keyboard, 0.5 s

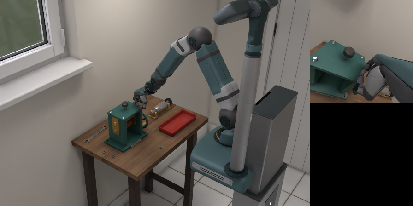R -74 1084 1738, -8 99 -7, -58 1 81, 2, tips 18 34 106, 18 58 107, 7 44 65. Base. Camera 1266, 0 52 85, 100 0 0

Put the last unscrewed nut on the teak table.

> d1 r12 s1 i3 q6 l3 x2
